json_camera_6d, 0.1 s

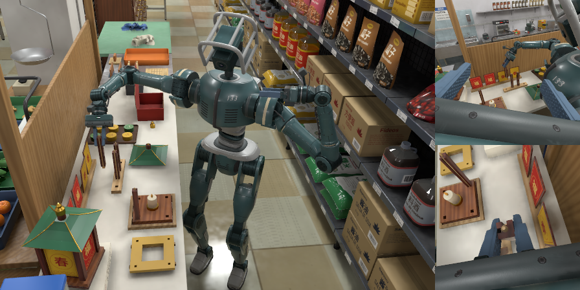R -503 -8 1639, 5 99 -13, -99 3 -12, 20. L 172 -195 1415, -98 -9 19, 21 -23 95, 110. Base. Camera 1154, 4 -84 -55
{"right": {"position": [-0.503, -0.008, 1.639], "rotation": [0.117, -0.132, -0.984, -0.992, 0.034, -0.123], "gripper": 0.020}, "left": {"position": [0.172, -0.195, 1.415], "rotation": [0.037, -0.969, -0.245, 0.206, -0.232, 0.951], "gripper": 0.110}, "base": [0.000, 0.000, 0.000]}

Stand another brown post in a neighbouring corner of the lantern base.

{"right": {"position": [-0.480, 0.017, 1.601], "rotation": [0.117, -0.135, -0.984, -0.992, 0.034, -0.123], "gripper": 0.009}, "left": {"position": [0.172, -0.195, 1.415], "rotation": [0.037, -0.969, -0.245, 0.207, -0.232, 0.950], "gripper": 0.110}, "base": [0.000, 0.000, 0.000]}
